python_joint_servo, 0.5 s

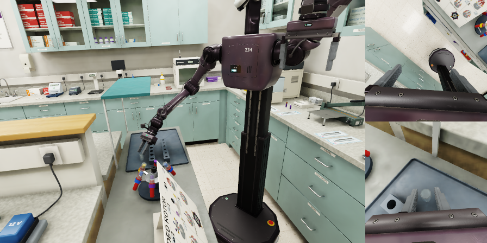R joints -9 41 -5 70 -20 -7 39, 505 -466 58, 71 2 -71, 3 -100 -1, 37. L joints -7 144 20 100 -84 53 117, 421 352 609, 0 0 -100, 0 -100 0, 110. Torso joints 943. Base. Camera 1098 518 684, -66 -66 -36, -70 72 -5
right.servo_j([-0.149, 0.712, -0.088, 1.223, -0.341, -0.120, 0.684])
right.gripper.move(0.037)
left.servo_j([-0.130, 2.513, 0.347, 1.748, -1.458, 0.933, 2.045])
left.gripper.move(0.110)
torso.move(0.943)
base.move(0.000, 0.000, 0.000)

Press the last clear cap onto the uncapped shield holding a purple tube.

right.servo_j([-0.098, 0.674, -0.127, 1.124, -0.316, -0.076, 0.638])
left.servo_j([-0.129, 2.513, 0.347, 1.748, -1.459, 0.933, 2.045])
